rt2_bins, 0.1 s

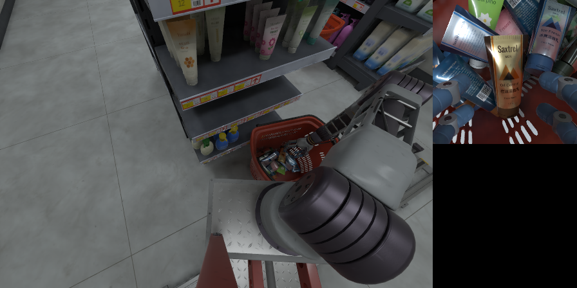R 717 -292 207, -5 32 -94, 36 89 29, 69, tips 18 -42 147, 18 43 147, -18 42 146, -18 -43 147. Base. Camera 308 193 1104, 44 2 -90, 5 -100 0

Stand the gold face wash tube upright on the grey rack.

0 132 130 119 127 122 125 133 128 129 128 128 125 128 128 124 128 128 131 128 128 128 128
